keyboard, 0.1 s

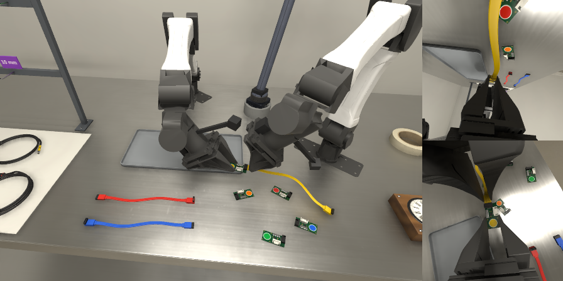R 62 435 419, 60 78 -16, -25 0 -97, 24. L 114 431 409, -64 75 17, -24 2 -97, 13. Camera 512, 1 65 76, 100 -2 0

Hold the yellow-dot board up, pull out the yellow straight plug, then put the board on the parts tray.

R> d1 w1 x10 L> d1 w1 x10
